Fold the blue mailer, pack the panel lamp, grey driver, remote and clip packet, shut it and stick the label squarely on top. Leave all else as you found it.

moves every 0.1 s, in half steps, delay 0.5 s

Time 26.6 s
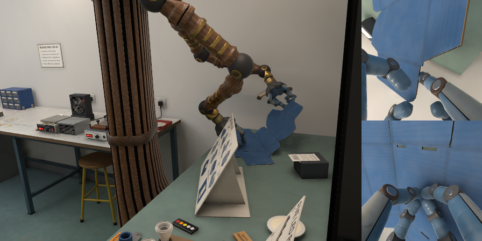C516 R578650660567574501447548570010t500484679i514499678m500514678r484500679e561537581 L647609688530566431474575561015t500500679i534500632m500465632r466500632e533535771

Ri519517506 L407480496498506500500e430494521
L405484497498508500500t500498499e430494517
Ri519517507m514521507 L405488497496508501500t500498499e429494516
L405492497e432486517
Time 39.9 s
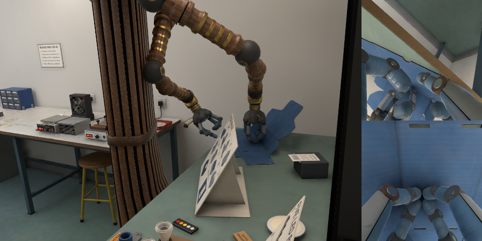C516 R598651667500600500429499571010t500485678i515501678m500515678r485501678e570524585 L543647677553578467433562541015t500500678i534500632m500465632r466500632e466541619

hold
Rt500496502i501498501 L502500502
Rm499503501r498497501
Rm499503502r498497502
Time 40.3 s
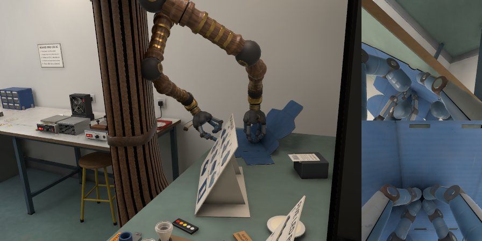C516 R598651667500600500429500571009t500486678i515501678m500515678r485501678e570524585 L543648673554579469432562539015t500500678i534500632m500465632r466500632e464539617

Ri501498502m499504502r497497502 L500500502
Rt500495503
Ri502497502 L500502502
R496528497 L504514501
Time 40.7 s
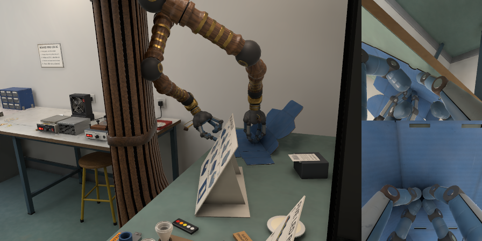C516 R598651668500600500429500571009t500486678i515500679m500514679r485501678e570524585 L543648673554579469432562539015t500500678i534500632m500465632r466500632e464539617

R494528497m499504502 L510524501
R490528497t500494503m499505502r496497502 L514520500
L516512500
R489528495r496497502 L518506502e516506502
L519500504
Rm500505502 L512498502
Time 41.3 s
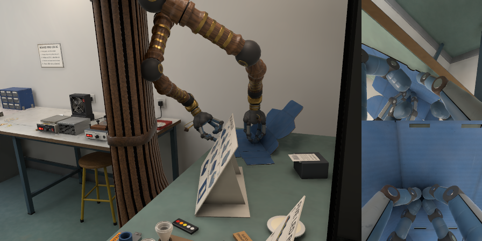C516 R598651668500600500429500571010t500485679i515500679m500515679r485500679e570524585 L544650674554579469432562539015t500500678i534500632m500465632r466500632e465539618

Ri503498501r495497502 L508500503500500500500t500499500
Rt500494502 L508502503
Ri504498501
Ri504498502
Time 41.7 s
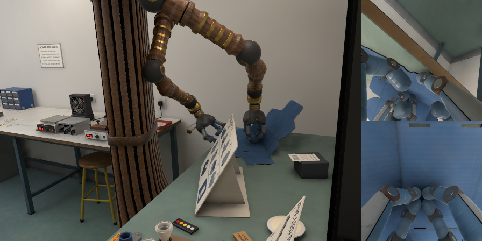C516 R597651668500600500429500571011t500485679i515500679m499515679r485500679e570524585 L548653673553579469432562539015t500500678i534500632m500465632r466500632e467542619

Rt500494503r495498503
Rt500500501i498500499m501499499r502500499 L508500501
Rt500504498i493501497m501493497r507501497 L510496503t500498499
Rt500507496i489501494m501489494r511501494 L512490502
